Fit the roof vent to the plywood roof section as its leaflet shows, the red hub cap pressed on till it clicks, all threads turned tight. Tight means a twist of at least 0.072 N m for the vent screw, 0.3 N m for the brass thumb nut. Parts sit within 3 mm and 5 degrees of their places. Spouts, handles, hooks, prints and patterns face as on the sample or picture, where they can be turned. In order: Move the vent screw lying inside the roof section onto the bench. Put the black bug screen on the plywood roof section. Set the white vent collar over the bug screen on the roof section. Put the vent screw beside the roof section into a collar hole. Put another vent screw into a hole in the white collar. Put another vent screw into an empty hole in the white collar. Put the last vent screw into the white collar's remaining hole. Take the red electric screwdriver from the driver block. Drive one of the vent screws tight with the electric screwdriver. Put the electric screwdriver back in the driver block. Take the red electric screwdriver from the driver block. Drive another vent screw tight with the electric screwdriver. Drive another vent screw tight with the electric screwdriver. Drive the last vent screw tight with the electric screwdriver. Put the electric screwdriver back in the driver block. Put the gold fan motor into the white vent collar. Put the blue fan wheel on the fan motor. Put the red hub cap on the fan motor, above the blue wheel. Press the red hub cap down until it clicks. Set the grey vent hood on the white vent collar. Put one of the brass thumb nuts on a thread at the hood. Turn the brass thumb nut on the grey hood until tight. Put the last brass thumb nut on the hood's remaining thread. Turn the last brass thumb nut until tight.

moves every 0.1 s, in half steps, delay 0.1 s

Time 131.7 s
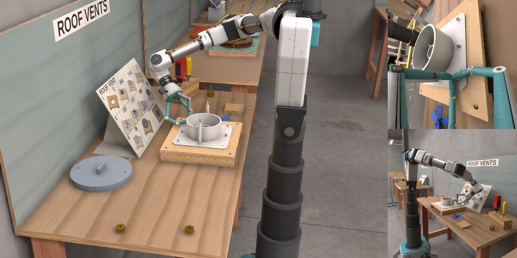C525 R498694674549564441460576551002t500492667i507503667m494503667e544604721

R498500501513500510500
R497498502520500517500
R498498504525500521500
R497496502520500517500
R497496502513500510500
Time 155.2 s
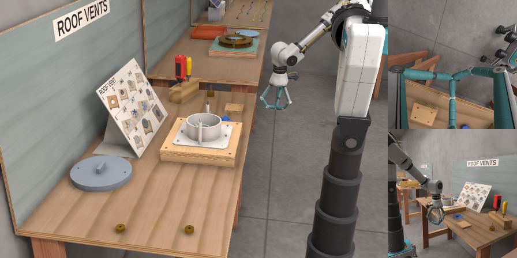C525 R591702721501600510467509406002t500492666i506504667m494503667e662571710

R431480347514482499500
R425480349514482499500
R422478351516484498500
R416480353519484499500
R413480355523484498500e349588515
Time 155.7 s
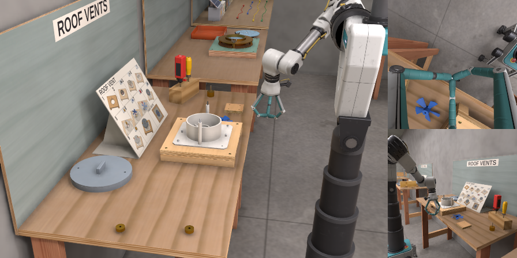C525 R576698692500598521479520404002t500492666i506504667m494503667e645582715

R408480359525482497500
R405478361528482497500
R400480365529484496500
R397480365532484496500
R394480367532484496500e284584406
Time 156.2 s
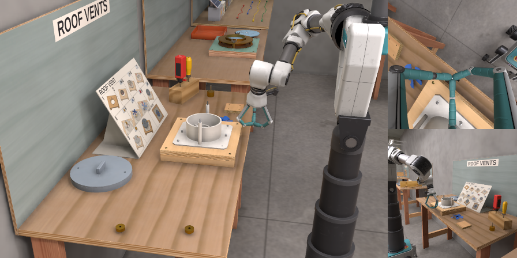C525 R558695668499593537489536407002t500492666i506504667m494503667e614598713

R394480367534484495500e278548385
R395482369534484495500e273500365
R398480372534484495500e277454347
R406482386532484496500e307432344
R421486407530488497500e347430350
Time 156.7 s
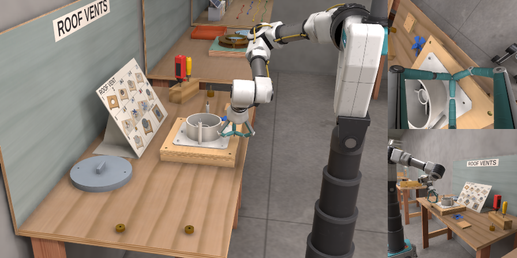C525 R537691643497582557501557418002t500492666i506504667m494503667e568606689

R443498440532492499500e389446371
R466508471533494501500e422464391
R484514495531496502500e445472412
R493516508527498503500e459478428
R499510508518500501500e474482452
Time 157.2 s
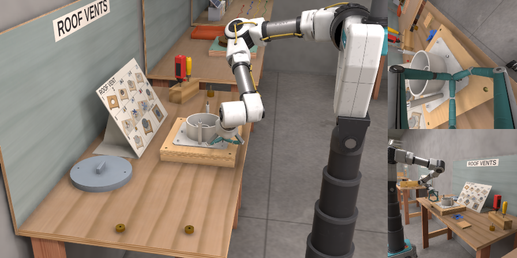C525 R527691636494566575505575434002t500492666i506504667m494503667e542595659

hold
Rt500505497i495495496m505496497
hold
hold
R500498497
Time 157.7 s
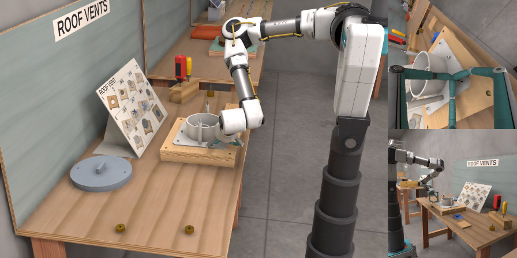C525 R526692637495563578505578437001t500492666i506503666m494503666e540594656

R502500496i495496498m505497498
R502504493497500500500t500504498i496497498m504498498
R504506492
R504504492497498500500m503497498
R502504496t500503498
R500504497i497497498
R498504501m503498498
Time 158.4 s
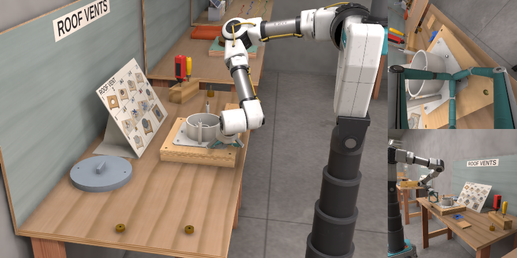C525 R527693636494564577505577436002t500492666i506503667m494503667e540595656

R498504501
R500504500
R500504497i497498498
Rm502498499
hold
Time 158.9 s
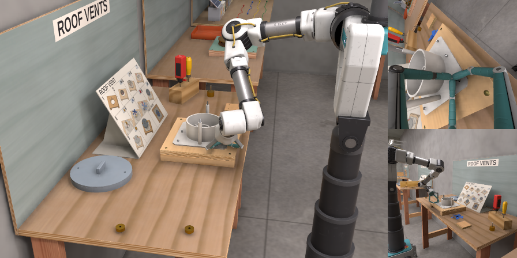C525 R526694636494564576506577436002t500491666i506503667m494503667e540596656

R502500496496500501500
R504500495489500498500
R504500495479500498500
R502500493469500498500
R501498492469500498500
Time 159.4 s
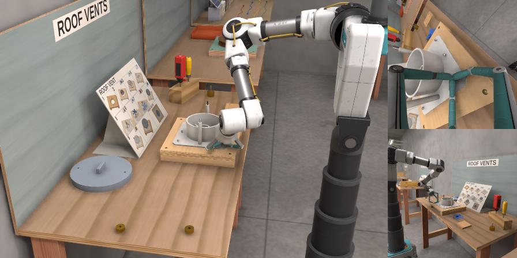C525 R526695636494568573506573432002t500491666i506503667m494503667e541595658

hold
hold
hold
hold
hold
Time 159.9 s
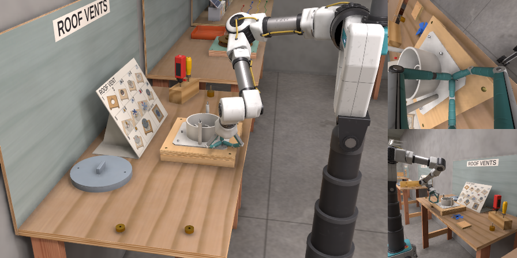C525 R527696635495578563507563423003t500492666i507503668m493503668e545592666

R501498492487500500500t500502499i495498496m504498497
R502496489473500497500
R503496488462500499500
R503496488459500498500t500504499i497499499m502499499
R502496486464500499500
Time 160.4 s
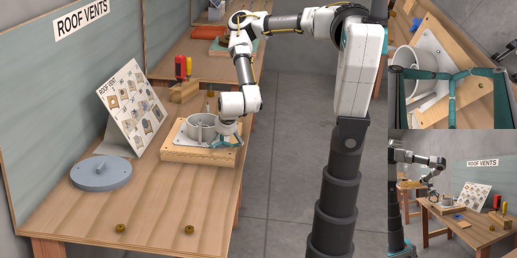C525 R527696633496584554507554416001t500490666i505503666m495502666e548591672

R501498484473500497500
R501500482483500497500i499498499m502499498
R503504483
hold
R504506489t500502500m502498498
